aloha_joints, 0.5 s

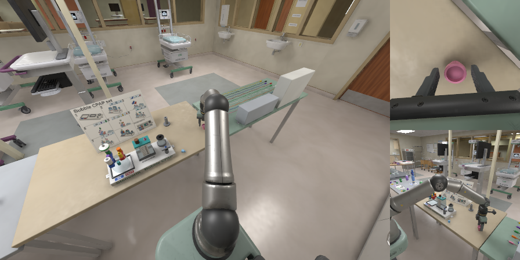R joints 34 56 4 67 -4 57 15, 603 -347 36, 0 0 -100, -70 -71 0, 58. Torso joints 491. Base. Camera 3 107 706, 61 -38 -69, -52 -85 0
[0.589, 0.980, 0.070, 1.162, -0.071, 0.996, 0.264, 0.53, 0.491, 0.000, 0.000, 0.000]

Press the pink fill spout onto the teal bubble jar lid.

[0.589, 0.980, 0.070, 1.162, -0.071, 0.996, 0.264, 0.26, 0.491, 0.000, 0.000, 0.000]
